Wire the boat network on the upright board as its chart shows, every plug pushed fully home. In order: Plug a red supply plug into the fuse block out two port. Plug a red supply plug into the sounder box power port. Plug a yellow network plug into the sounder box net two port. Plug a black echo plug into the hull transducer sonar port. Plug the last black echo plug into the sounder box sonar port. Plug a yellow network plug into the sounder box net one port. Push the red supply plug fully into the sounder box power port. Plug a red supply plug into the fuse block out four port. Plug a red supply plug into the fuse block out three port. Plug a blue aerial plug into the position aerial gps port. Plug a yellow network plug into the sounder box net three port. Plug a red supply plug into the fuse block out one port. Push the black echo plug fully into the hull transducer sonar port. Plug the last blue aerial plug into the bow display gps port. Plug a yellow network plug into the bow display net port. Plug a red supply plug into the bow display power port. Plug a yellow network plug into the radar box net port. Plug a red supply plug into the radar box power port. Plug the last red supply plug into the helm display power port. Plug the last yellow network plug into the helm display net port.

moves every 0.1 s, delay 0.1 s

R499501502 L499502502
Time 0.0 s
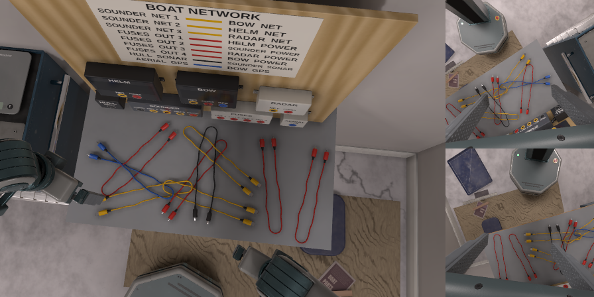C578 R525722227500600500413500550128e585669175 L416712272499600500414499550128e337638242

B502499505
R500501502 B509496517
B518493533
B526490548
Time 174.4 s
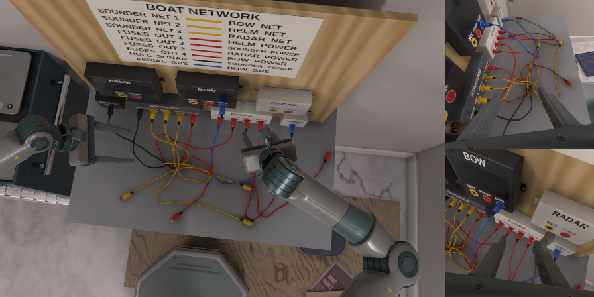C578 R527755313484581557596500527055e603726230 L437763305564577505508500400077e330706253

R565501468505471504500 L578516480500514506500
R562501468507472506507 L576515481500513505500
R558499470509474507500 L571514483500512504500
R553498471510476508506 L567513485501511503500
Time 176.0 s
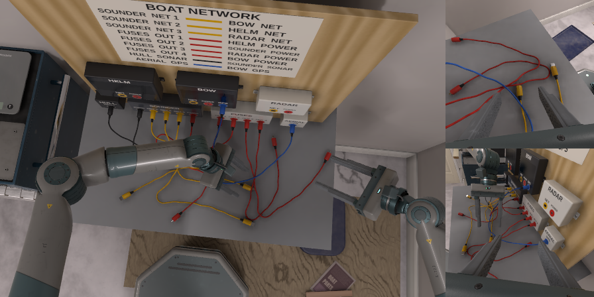C578 R572754287432558545555500584075e629714178 L517799284549585479462499407077e405726280

hold
hold
hold
hold
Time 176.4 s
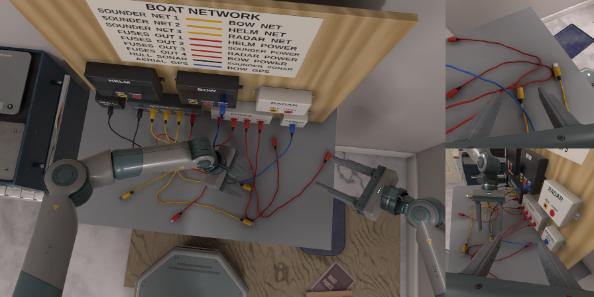C578 R572754287432558545555500584075e629714178 L518802284549585479461500408077e407728279

L503500498498500501463
L505499493495500502460
L507501489493501503460
L507506488492501504481
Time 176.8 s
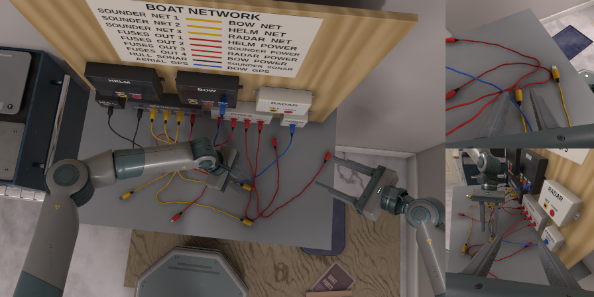C578 R572754287432558545555500584075e629714178 L520801282548585477461497408032e408728279

L505515492
L503523496496500502500
L501528501
L500528503
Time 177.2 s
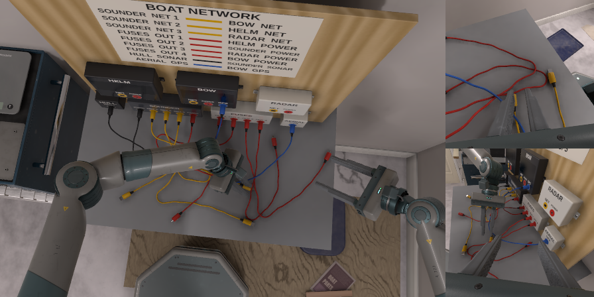C578 R572754287432558545555500584075e629714178 L521806279545585471461490409022e412730278

L501521506
L502512510
L503506513
L503504515
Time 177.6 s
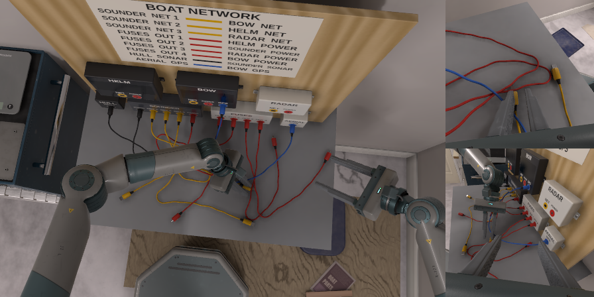C578 R572754287432558545555500584075e629714178 L521812280545584471461489409022e414734276

L502505512
L501508508
L500511504
L500513503
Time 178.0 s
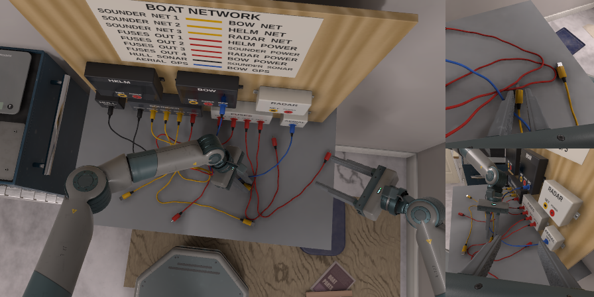C578 R572754287432558545555500584075e629714178 L522813283545584471461489409022e416735276

L500511503
hold
hold
hold
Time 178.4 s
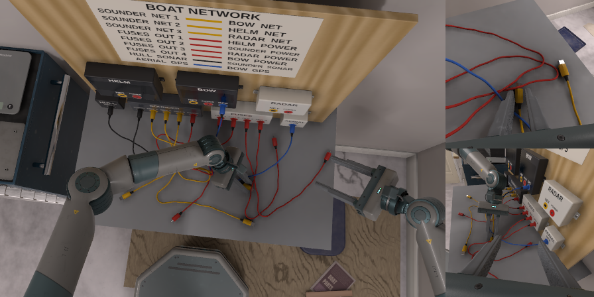C578 R572754287432558545555500584075e629714178 L522815283545584471461489409022e417737275

hold
L500502504503502493500
L500502505506504487500
L500502505506504487500
hold
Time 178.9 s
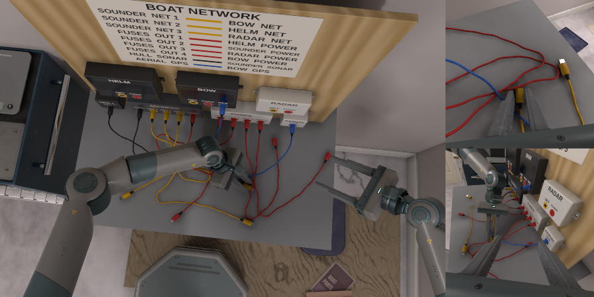C578 R572754287432558545555500584075e629714178 L522815283549583472459494409022e414738275

hold
hold
hold
L500502503500500500478
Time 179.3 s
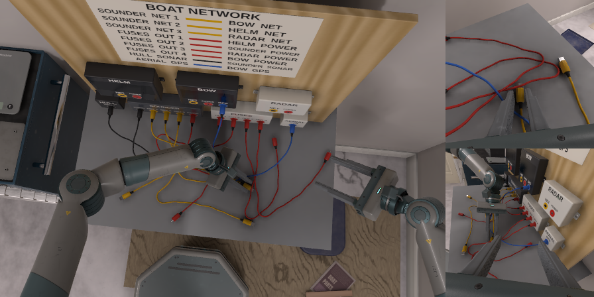C578 R572754287432558545555500584075e629714178 L522815283554580474457500410022e411740274

Le493490505
hold
hold
L500502503500499500500
